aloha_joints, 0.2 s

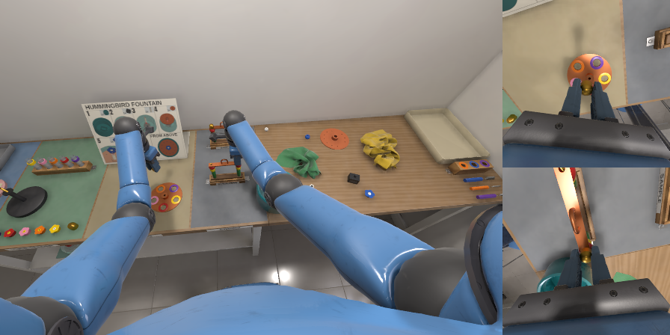R joints -21 44 48 0 -92 114, 641 -6 159, 0 0 -100, 100 -7 0, 21. L joints 13 36 65 0 -101 142, 630 340 173, 0 0 -100, -43 -90 0, 21. Torso joints 837. Base. Camera 102 -7 891, 56 -6 -83, -11 -99 0
[0.223, 0.634, 1.137, 0.002, -1.767, 2.478, 0.22, -0.358, 0.776, 0.832, 0.000, -1.609, 1.997, 0.22, 0.837, 0.000, 0.000, 0.000]

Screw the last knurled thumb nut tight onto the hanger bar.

[0.223, 0.634, 1.136, 0.002, -1.767, 2.478, 0.00, -0.358, 0.777, 0.828, 0.001, -1.607, 2.447, 0.00, 0.837, 0.000, 0.000, 0.000]
